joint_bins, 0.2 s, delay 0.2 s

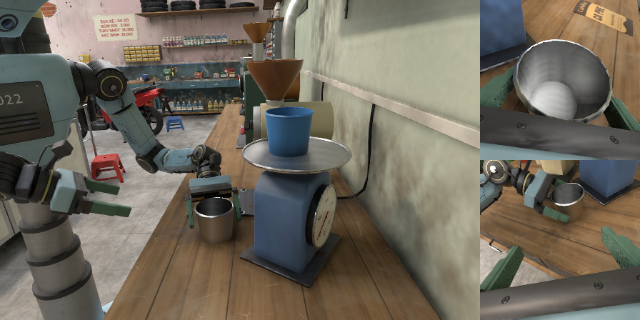R joints 108 11 -133 120 -30 -23 -50, 340 117 159, 15 86 -50, 99 -17 0, 110. L joints -17 23 19 117 -115 57 -43, 407 318 48, 74 -45 -49, -52 -85 -1, 110. Torso joints 307. Camera 933 -47 442, -71 62 -35, 67 74 -4

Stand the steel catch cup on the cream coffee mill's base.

128 128 128 128 128 128 128 255 128 128 128 127 129 128 127 255 128
